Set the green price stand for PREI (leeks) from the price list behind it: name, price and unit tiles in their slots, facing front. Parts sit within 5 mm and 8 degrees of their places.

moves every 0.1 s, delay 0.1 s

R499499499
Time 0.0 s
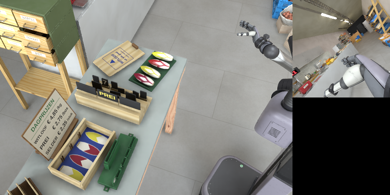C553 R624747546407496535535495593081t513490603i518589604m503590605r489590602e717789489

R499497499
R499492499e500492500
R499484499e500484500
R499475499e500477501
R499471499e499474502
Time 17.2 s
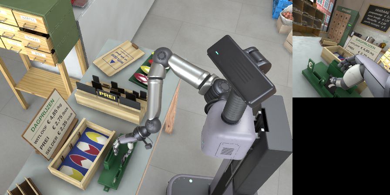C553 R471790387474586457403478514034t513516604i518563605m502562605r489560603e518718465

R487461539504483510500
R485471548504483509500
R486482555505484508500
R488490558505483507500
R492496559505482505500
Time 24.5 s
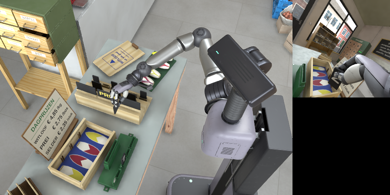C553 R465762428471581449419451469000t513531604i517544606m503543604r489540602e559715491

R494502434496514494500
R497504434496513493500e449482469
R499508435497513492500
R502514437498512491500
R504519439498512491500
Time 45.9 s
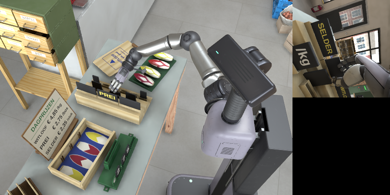C553 R460784472450585481474465410030t513518605i518561606m503560605r489561602e549719488

R501513498508496497500t500506500i500494500m500495500r500495500
R501521499507496497500t500505500i500494500m500495500r500495500
R500525499t500505500i500494500m500495500r500495500
R500521499t500505500i500493500m500495500r500495500
R501515499t500506500i500493500m500495500r500495500
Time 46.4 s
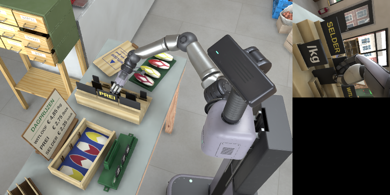C553 R460791472454588486477473407014t513526605i518552606m503553605r489553602e545719487

Rt500506500i500493500m500495500r500495500
R501502499t500502500i500493500m500495500
Rt500500499i500497499m500494500r500500499
Rt500505499i500496499m500498500r500499499
Rt502520493i499491497m501498498r500498499
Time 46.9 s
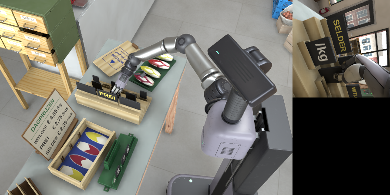C553 R460794472454587486477473407004t512528606i518544606m503546606r489548602e544721487

Rt504533485i498485493m501495496
Rt506539477i497479489m501491494r501496498
Rt508537478i497479489r501495498
Rt508536479m500490495
hold
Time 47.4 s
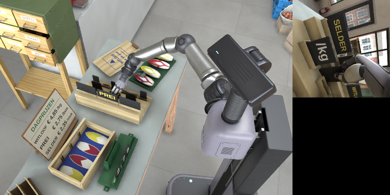C553 R460795472454588486477473407000t512532605i518543606m504546605r490548602e544721487

Rm501490495
hold
hold
hold
hold
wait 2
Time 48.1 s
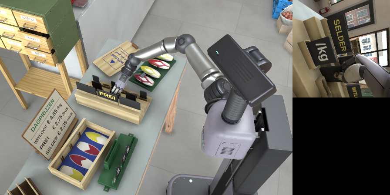C553 R460795472454588486477473407000t513532605i518544606m503545605r490547601e544721487

R500490498
R500479498
R501460498501497501500
R503446496503494502500
R505440492505488504500
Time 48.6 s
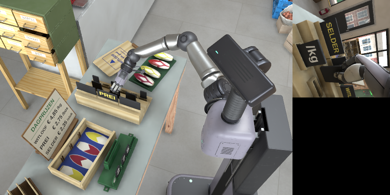C553 R460786472454588486479474406000t514532605i518544606m504545605r490546601e546718487

R508444487507484505500t505535479
R511454482509481505500
R513464478509480505500t504535479
R516476473509479505500
R517486469509479504500e503484494
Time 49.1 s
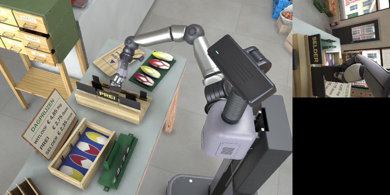C553 R465764465451586484506485401000t513532605i518545606m503545605r490545601e551707486

R517494467509479504500e500485493
R516497467509480503500
R515499467509480503500
R514499467508479502500
R513499466508479501500
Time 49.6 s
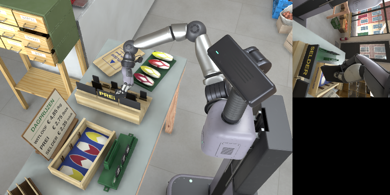C553 R472762450452585480538500408000t513532605i518545606m503545605r490545601e551700482

R512499466507478500500
R511499467507478499500
R510500467506478498500
R509499468506479498500
R508500468505479498500
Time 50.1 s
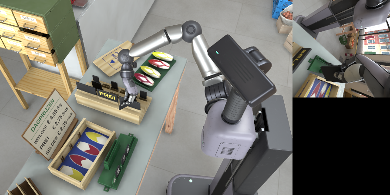C553 R477762435461588474568509427000t513532605i518545606m503545605r490545601e545695476

R508502468504478497500
R507506468504478496500
R505513470503478496500
R504521471502478496500
R503531475501478496500
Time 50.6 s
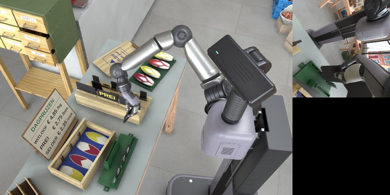C553 R481765421475592469589509455000t513532605i518545606m503545605r490545601e534693467

R503539479500478495500
R502548485499479496500
R501553489499481496500e470537485
R501549494499487498500e477535491
R501539497e485527495
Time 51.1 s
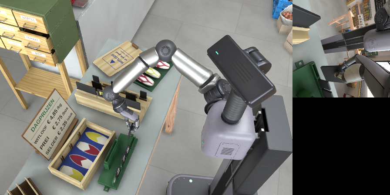C553 R482786413493593463599502487000t513532605i518545606m503545605r490545601e519704458

R501525499500498500500e492518499
R501514499e496514502
R501506499
hold
R501500499
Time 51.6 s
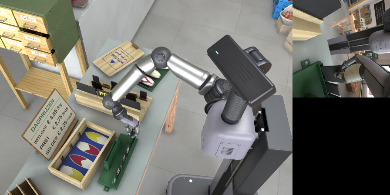C553 R482795413495593463600501490000t513532605i518545606m503545605r490545601e515713457

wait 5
R500500499499502499500
R501501499497506496500
R501501499495510493500
R501501499495512491500
R501503499496509493500
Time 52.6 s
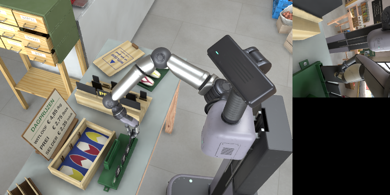C553 R482796413497592460599496484000t513532605i518545606m503545605r490545601e515715458

R501504499497505496500
R501505499
R501506499
R501506499
R500506499
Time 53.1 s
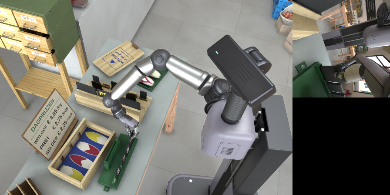C553 R482798413499590456596489476000t513532605i518545606m503545605r490545601e515719459

R500506499
R500506499
R501506499
R501506499
R501505498
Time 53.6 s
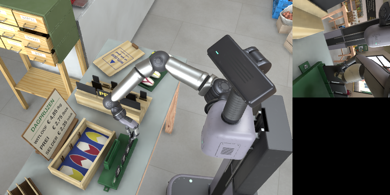C553 R482801413499590456596489476000t513532604i518545606m503545605r490545601e514721459

R501503498
hold
hold
Rt505530484i498481491m500492496
R500499500t502514495i499492497m500497498r500499500
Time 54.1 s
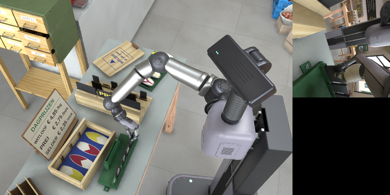C553 R482802413499590456596489476000t513532604i518545606m503545605r490545601e514722459

R500498499t500499500i500501500m500501500r500501500
Rt500498500i500502500m500502500r500502500
R501497499t500497500i500503500m500503500r500503500
R501495499t500497500i500503500m500504500r500505500
R501490499t500491499i500511499m501510500r500511501
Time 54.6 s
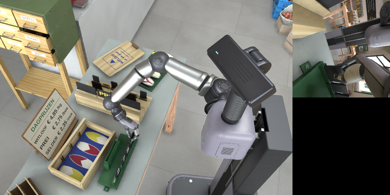C553 R482802413499590456596489476006t513529605i518548606m503548605r490548601e514721459

R501482499501501500500t500489499i500513499m501512500r500511501
R500466500502504502500r500509501
R498451501503508503500t499495500m500505500
R496448504503514505500i500501500
R494453507504518506500
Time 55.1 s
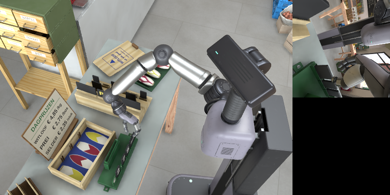C553 R481788413494591459595492469030t513518604i518561605m504560605r490560602e517714461

R490463511504520507500
R485472515503520508500
R482482519502521508500
R480489523502521507500
R480495525501521507500
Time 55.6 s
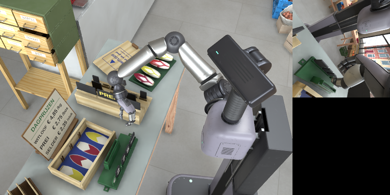C553 R475774420472591469580505441030t512517604i518560605m504561605r490561602e528703469

R479498526500521507500
R480499527500522506500
R481500529499522505500
R482500530498522503500
R482499531498522502500
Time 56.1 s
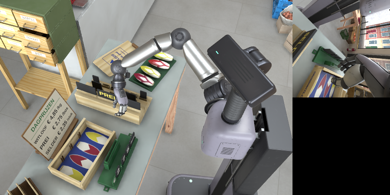C553 R464773434455587481555511417030t512517604i518560605m504561605r490561602e535703475

R483499532498522501500
R484499532498522500500
R485499533497522499500
R486499533497522498500
R487499532497522497500
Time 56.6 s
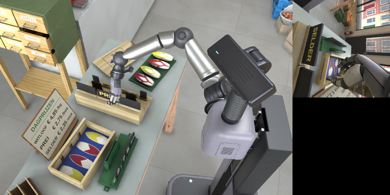C553 R456773450451587494523507403030t512517604i518560605m504561605r490561602e538706479

R489499531498522495500
R491499526498522495500
R494498520499522495500
R496499513499518496500
R498499507500514497500
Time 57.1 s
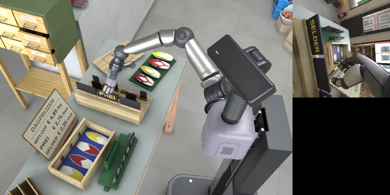C553 R452773463458590508489503401030t512517604i518560605m504561605r490561602e539706479

R500502502500508498500
R500504500
R500503499500501500500
hold
R501500499
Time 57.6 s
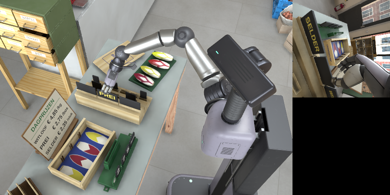C553 R452775464461591511479503402030t512517604i518560605m504561605r490561602e539705479

hold
hold
R501506499t500504500i500495500m500496500r500496500
R501514499t500505500r500495500
R501522499t500505500i500494500m500496500r500495500
R500524499t500504500i500494500m500496500r500495500
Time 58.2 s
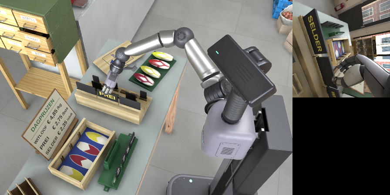C553 R452778464461591511479503402023t512521604i518556605m504557605r490557602e539706479

R500521499t500504500i500494500m500496500r500495500
R501515499i500494500m500496500r500495500
R501507499t500504500i500494500m500496500r500495500
R501502499t500504500i500494499m500496500r500495500
Rt500504500i500494499m500496500r500494500
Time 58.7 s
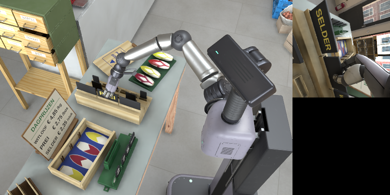C553 R452786464461591511479503402011t513526604i518548606m504551605r490549602e537710480

Rt500504500i500495500m500495500r500494500
Rt500499500i499500500m500495500r500495500
Rt500499500i499500499m500495500
Ri500500499m500495500
Rt501516495i500490496m500498498r500496500
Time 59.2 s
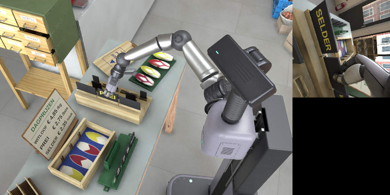C553 R452786464460591511479503402005t513526605i517544606m504544605r490542603e537710480

Rt503527489i499485493m500496496
Rt502523491i498487495m500498498
Rt502525490i498485494m500498499
Rt503527487i500483492m500497499r501495497
Rt504528487i502482492
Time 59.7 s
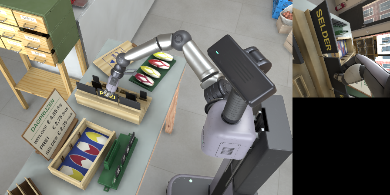C553 R452786464461591511479503402000t512530604i515543606m503542603r489540603e537710480

Ri500481491m501496498
Rt503528486
Rt505528486i499480490
Rt504528486
Rm500495497
Rt503528486
hold
Rt502528486
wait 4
R500490499
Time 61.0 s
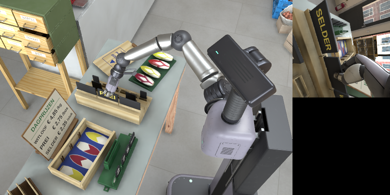C553 R452786464461591511479503402000t513530604i518544606m504542603r489539602e537710480

R500480498500499500500
R500468497501495501500
R501463494501490502500
R501471488502484503500
R501484481503480503500
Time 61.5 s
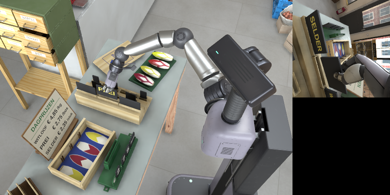C553 R452775463458591508487503401000t513530604i518544606m504542603r489539602e539707479

R501495472504478503500
R500499465504478503500
R501499460504478503500e486496487
R502499457504478502500e485495485
R503499456504478502500e484495484
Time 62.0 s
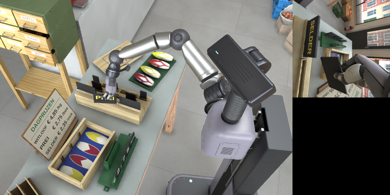C553 R452773449453588499521509403000t513530604i518544606m504542603r489539602e534705476

R504499456504478501500
R504499457504478501500
R505499458504478500500
R505499458504478499500
R505499459504479498500
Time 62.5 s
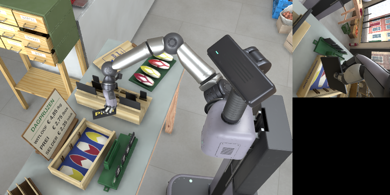C553 R453773429454588488553516417000t513530604i518544606m504542603r489539602e527703467

R505499460504479497500
R506499461504478496500
R506499463503478495500
R506498463502478495500
R507499465502479494500
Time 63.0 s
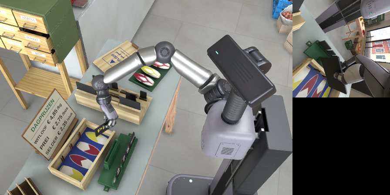C553 R456773411466592479579516441000t513530604i518544606m504542603r489539602e518704455

R507499466501479494500
R506499470500479493500
R505499474500479493500
R505502480499479493500
R504505485498480494500
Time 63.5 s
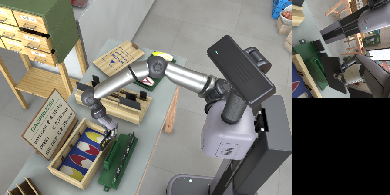C553 R459773398484594471595507471000t513530604i518544606m504542603r489539602e509710440

R502511490498484495500
R501516494499489497500
R501516497
R501512499500498500500
R501506500
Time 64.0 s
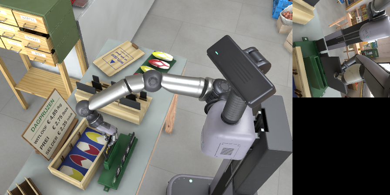C553 R460779394496594467600501490000t513530604i518544606m504542603r489539602e505719430

hold
hold
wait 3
R502499500
hold
hold
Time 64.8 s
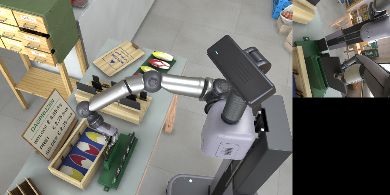C553 R460780394496594467600501490000t513530604i518544606m504542603r489539602e505720430

hold
hold
R502501498502502501500
R502503498504505503500
R502504499
R502505500
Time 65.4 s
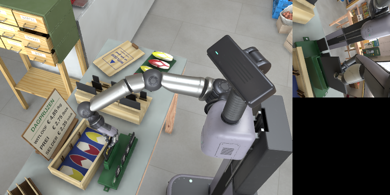C553 R460781394493595470599503487000t513530604i518544606m504542603r489539602e505719431

R502506500
R501506499
R501506499
R500505498
R500505497
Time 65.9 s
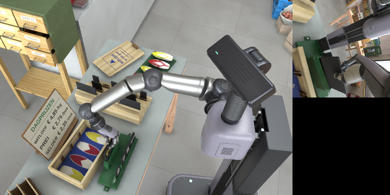C553 R460784394492595471599504486000t513530604i518544606m504542603r489539602e505719432

R501505498499500501500
R502505499497500502500
R502505502496500502500
R502505503496501502500
R502505502496500502500
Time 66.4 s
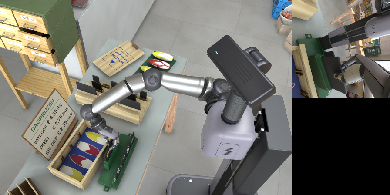C553 R460787394491594467599505486000t513530604i518544606m504542603r489539602e505720433

R502505502496500502500
hold
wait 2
Rt502516494i499489496m500497499r501498499
R501499500t500502500i500499500m500499500r500499500
R501498500t500499500i500501500m500501500r500501500
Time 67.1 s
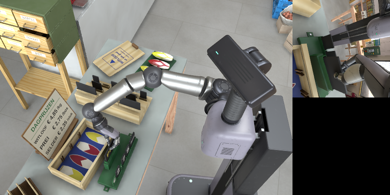C553 R460788395489592463599506485000t513530604i517544606m504542603r490539602e506720436

Rt500498500i500505501m500503500r500503500
R501497499t500497500i500506501m500504500r500504500
R501495499t500494499i500511499m500508500r500512501
R501489499t499487499i500518498m500516501r500518500
R501482499t499490499i500515498m499514501
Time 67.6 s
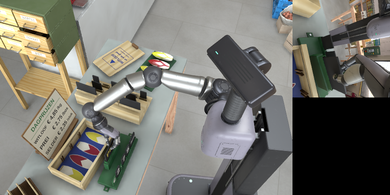C553 R460788395489592463599506485010t513525605i517549607m505547604r489544603e506720436

R503471499t499494500i500509499m499510501r500508499
R506461499r500507500
R514455498m500502500
R522455497
R525464497
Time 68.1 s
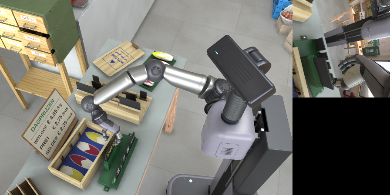C553 R462774395489592463599506485034t512516604i517563605m504562605r489562602e509711439

R523475497
R515487498
R507494498
hold
hold
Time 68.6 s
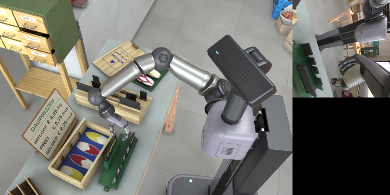C553 R470764394488592463599506485034t512516604i517563605m504562605r489563602e514702444

hold
hold
hold
hold
hold
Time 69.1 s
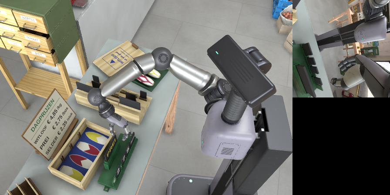C553 R470764394489592463599506485034t512516604i517563605m504562605r489563602e514702444

hold
hold
hold
hold
hold
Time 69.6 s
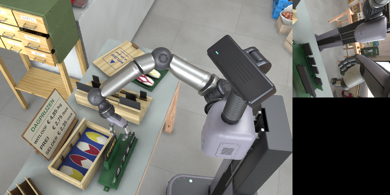C553 R470764394489592463599506485034t512516604i517563605m504562605r489563602e514702444

hold
hold
hold
hold
hold
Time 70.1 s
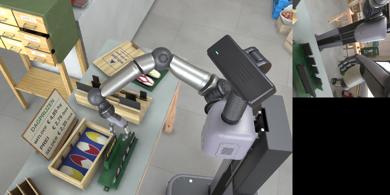C553 R470764394489592463599506485034t512516604i517563605m504562605r489563602e514702444

done
